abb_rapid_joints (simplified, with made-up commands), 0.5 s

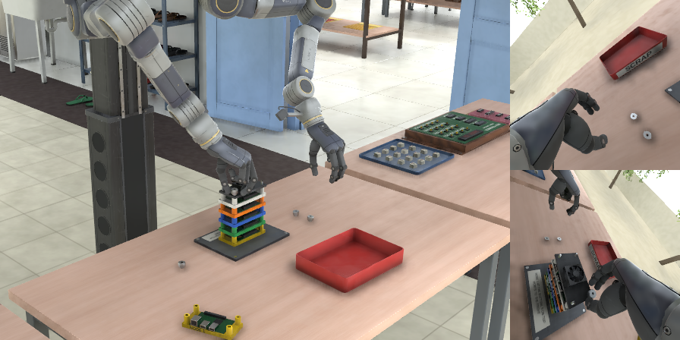R joints 19 97 -145 108 4 -29 113, 405 -47 961, 1 1 -100, 73 68 1, 22, tips 15 28 125, 24 65 125, 7 65 125, -10 40 66, -21 39 59. L joints 65 79 -137 105 9 -40 95, 428 268 917, 0 0 -100, -100 -2 0, 48, tips 15 -15 124, 24 -78 125, 7 -78 125, -10 -40 66, -21 -39 59. Torso joints 734. Base. Camera 1619 -1250 1686, -64 67 -37, 72 69 1
T_ROB_R: MoveAbsJ [19.3,96.8,-144.5,108.4,3.9,-29.4,112.7], v10, fine, tool0;
T_ROB_R: g_MoveTo 22.2;
T_ROB_R: Set_thumb [14.8,28.0,124.5];
T_ROB_R: Set_index [23.8,65.5,125.2];
T_ROB_R: Set_middle [6.5,64.9,125.5];
T_ROB_R: Set_ring [-9.8,40.3,65.8];
T_ROB_R: Set_little [-21.0,39.3,59.1];
T_ROB_L: MoveAbsJ [65.2,78.6,-137.0,105.0,8.9,-40.0,94.5], v10, fine, tool0;
T_ROB_L: g_MoveTo 48.0;
T_ROB_L: Set_thumb [15.0,-15.1,124.5];
T_ROB_L: Set_index [24.0,-78.1,125.4];
T_ROB_L: Set_middle [6.6,-78.1,125.0];
T_ROB_L: Set_ring [-9.6,-39.9,66.2];
T_ROB_L: Set_little [-21.4,-38.7,59.2];
Set_torso [734.3];
Set_base [0.0,0.0,0.0];

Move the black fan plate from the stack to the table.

T_ROB_R: MoveAbsJ [11.4,77.5,-123.7,104.8,35.4,-84.6,131.6], v200, fine, tool0;
T_ROB_R: g_MoveTo 22.5;
T_ROB_R: Set_thumb [15.2,28.4,124.5];
T_ROB_R: Set_index [23.8,65.7,125.2];
T_ROB_R: Set_middle [6.5,64.8,125.5];
T_ROB_R: Set_ring [-9.9,40.5,65.8];
T_ROB_R: Set_little [-20.8,39.5,58.8];
T_ROB_L: MoveAbsJ [65.2,78.4,-137.0,104.8,8.8,-40.0,94.5], v10, fine, tool0;
T_ROB_L: Set_thumb [15.1,-15.2,124.5];
T_ROB_L: Set_index [23.9,-78.2,125.4];
T_ROB_L: Set_middle [6.7,-78.3,125.0];
T_ROB_L: Set_ring [-9.7,-40.0,65.5];
T_ROB_L: Set_little [-20.7,-38.8,59.0];
Set_torso [735.2];
Set_base [0.1,0.0,0.0];
